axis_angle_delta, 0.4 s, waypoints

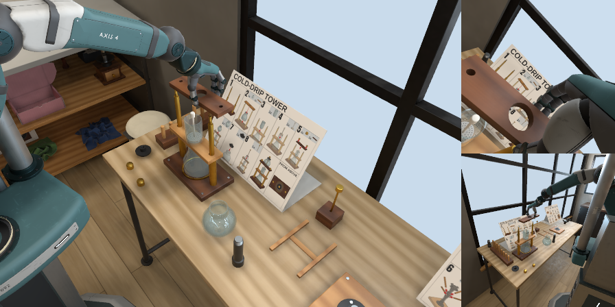R 157 610 362, 0 0 -100, 18 98 0, 52, tips 17 13 124, 22 80 125, 4 80 125. Base. Camera 722 -60 993, -42 58 -70, 81 58 0

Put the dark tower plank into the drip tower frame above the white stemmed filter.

position: 0.0 0.0 0.0; rotation: 0.13 0.69 -0.71 0.1; gripper: 3.7; thumb: 0.1 3.4 -0.8; index: -0.1 -2.2 -0.4; middle: 0.0 -1.4 -0.3
base: -5.6 0.0 0.9
